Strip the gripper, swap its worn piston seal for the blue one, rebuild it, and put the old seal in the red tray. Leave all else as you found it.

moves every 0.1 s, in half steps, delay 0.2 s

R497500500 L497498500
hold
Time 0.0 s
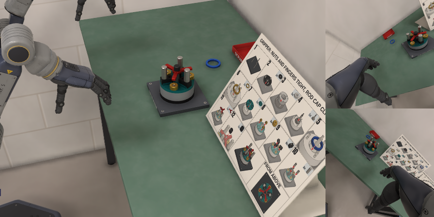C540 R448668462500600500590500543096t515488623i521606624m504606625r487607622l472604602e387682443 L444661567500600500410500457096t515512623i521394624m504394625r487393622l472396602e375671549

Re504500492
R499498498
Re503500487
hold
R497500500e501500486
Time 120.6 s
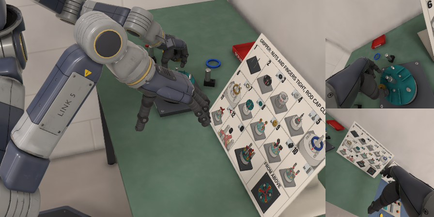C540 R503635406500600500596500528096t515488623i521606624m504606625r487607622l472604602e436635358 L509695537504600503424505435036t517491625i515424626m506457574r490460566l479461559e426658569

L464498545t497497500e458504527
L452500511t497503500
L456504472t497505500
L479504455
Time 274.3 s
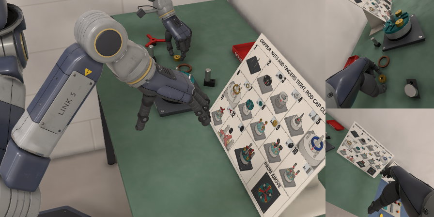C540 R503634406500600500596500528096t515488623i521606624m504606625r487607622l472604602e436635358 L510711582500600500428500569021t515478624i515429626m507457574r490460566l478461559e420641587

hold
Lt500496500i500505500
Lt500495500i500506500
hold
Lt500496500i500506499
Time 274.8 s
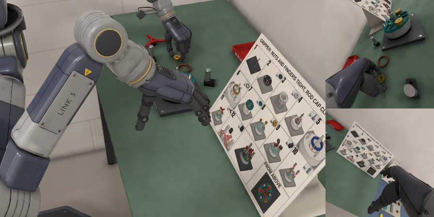C540 R503634406500600500596500528096t515488623i521606624m504606625r487607622l472604602e436635358 L510712582500600500428500569018t515477624i515431626m507457574r490460566l478461559e421642586

Lt500497500i500506499
Lt500497500i500506500
Li500503499l501500500
Lt500493498i501506498m500500498r500500498l501500499
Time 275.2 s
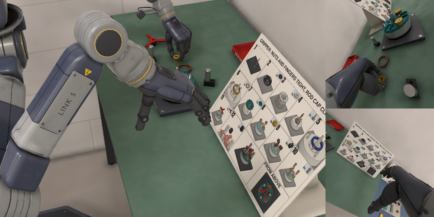C540 R503634406500600500596500528096t515488623i521606624m504606625r487607622l472604602e436635358 L510712582500600500428500569012t515473624i515435625m507457574r490460566l478461559e421642586

Lt501489497i502510496m500500497r500500497l501500497
hold
Lt501489497i502511497m500500497r500500497
Lm500500497r500500497l501499498
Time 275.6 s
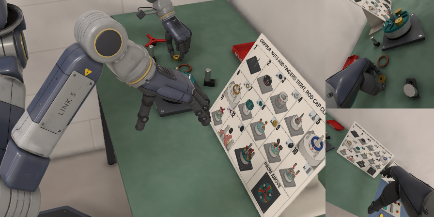C540 R503634406500600500596500528096t515488623i521606624m504606625r487607622l472604602e436635358 L510712582500600500428500569011t515472624i515437625m507457573r490460565l479461558e421642586

Lm500500497l501499498
Li501511497m500500497r500500497l500499498
hold
Lm500500497r500499497l500500498
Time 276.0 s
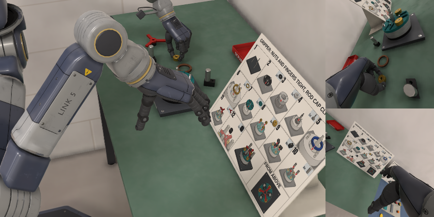C540 R503634406500600500596500528096t515488623i521606624m504606625r487607622l472604602e436635358 L510712582500600500428500569010t516472624i516437625m507456569r490460561l479460555e421642586

L499490498
L499482496m500500497r500499498l500499498
L501468476500504500500
L505458452500508500500t500490498m500499498r500499498e503482510
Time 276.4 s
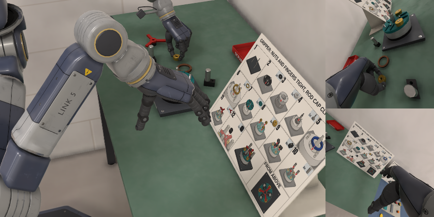C540 R503634406500600500596500528096t515488623i521606624m504606625r487607622l472604602e436635358 L510712582500600500428500569010t516472624i515437625m507456566r490459558l479460553e420642586

L510456430500510500500e511480507
L512460417500512500500e518484500
L513462412500514500500m500499499r499499499l500499499e525486495
L513462412500514500500e529486491
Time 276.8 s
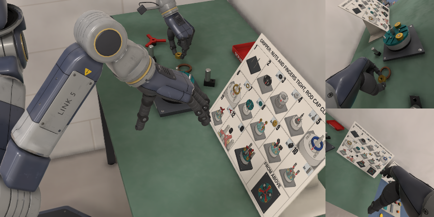C540 R503634406500600500596500528096t515488623i521606624m504606625r487607622l472604602e436635358 L512703570500600500432500573011t515472624i515437625m507456563r490458556l478459552e420639588

L513464412500514500500e534484488
L513464412500514500500e537484485
L513468415497514500500e539486481
L511474416497514500500e541488477
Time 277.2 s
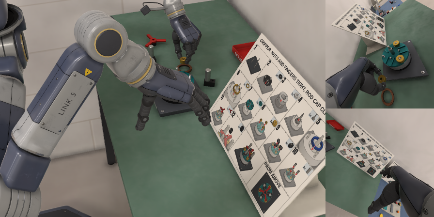C540 R503634406500600500596500528096t515488623i521606624m504606625r487607622l472604602e436635358 L515695551500600501440499580011t515472624i515437625m507455563r490458556l478458551e426635587

L510486427500512500500
L507500442500510500500
L503502469
L500500490
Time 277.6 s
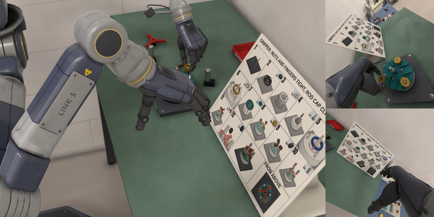C540 R503635406500600500596500528096t515488623i521606624m504606625r487607622l472604602e436635358 L518691534499600500448499586011t515472624i515437625m507455563r490458556l478458551e434632583

hold
hold
hold
hold
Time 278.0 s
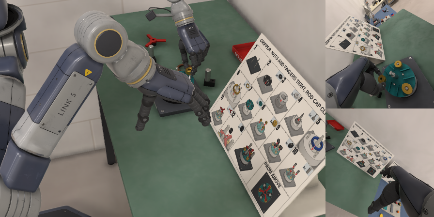C540 R503635406500600500596500528096t515488623i521606624m504606625r487607622l472604602e436635358 L519692531499600500450500586011t515472624i515437625m507455563r490458556l478458551e436633581

hold
L499508498
L499518498
L499518498
L498512501502502499500
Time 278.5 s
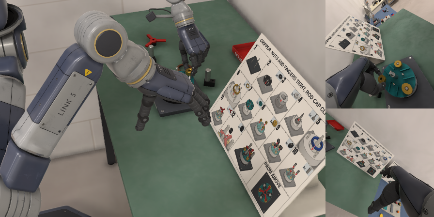C540 R503635406500600500596500528096t515488623i521606624m504606625r487607622l472604602e436635358 L519693531500600500450500586011t515472624i515437625m507455563r490458556l478458551e436633580

L498506501502520499500
L497502503500538500500
L498500501500544500500
L498500501500546500500e539486465
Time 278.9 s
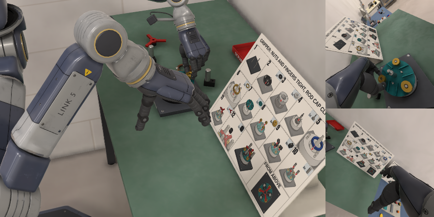C540 R503634406500600500596500528096t515488623i521606624m504606625r487607622l472604602e436635358 L519695531500600500455500589011t516472624i515437625m507455563r490458556l478458551e438635578

L497500500500546500500
L497500500500542500500t499492498i501508498
L498498501500526500500t500497499i501503499
Lt500501500i500499500
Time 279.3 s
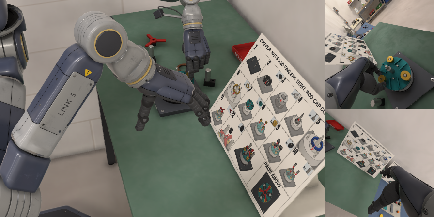C540 R503635406500600500596500528096t515488623i521606624m504606625r487607622l472604602e436635358 L519695531500600500492500600011t516472624i515437625m507455563r490458556l478458551e446633571

Lt500502500i500498500
L496500501t500503500i500497500
Lt500504500i500496500
Lt499509500i500490500m500501505r500500503l501502503
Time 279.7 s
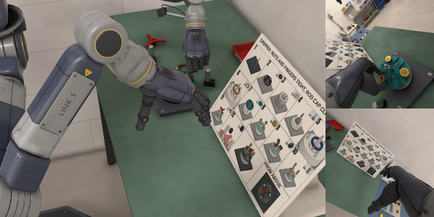C540 R503635406500600500596500528096t515488623i521606624m504606625r487607622l472604602e436635358 L519695531500600500499500600014t516473624i515435625m507455563r490458556l478458551e449632568

Lm500502507r500501503l501503504
Lm499501508r500502507l500501504
Li500496500m499500506r500502506l501501505
Lm499500505r500501506l501501505
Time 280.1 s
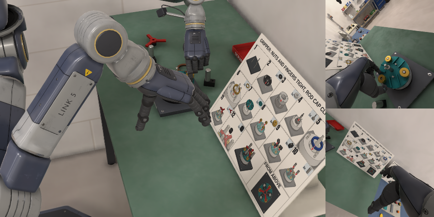C540 R503635406500600500596500528096t515488623i521606624m504606625r487607622l472604602e436635358 L519696531500600500499500600025t515481624i515427625m507456568r490458559l478460554e448632568

Lm500500503
L496500498m500500502r500500502
L492498491496502501500
L493496482493500501500
